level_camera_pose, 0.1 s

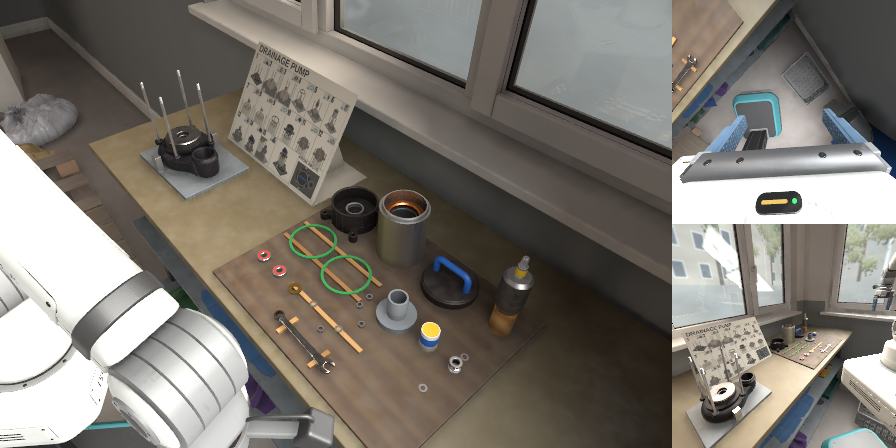R -104 513 162, 1 100 0, 7 -1 -100, 110. Base. Camera 809, 0 68 73, 100 1 0
R474628291501600500507499400110 B500500500

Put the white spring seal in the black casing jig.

B516500557
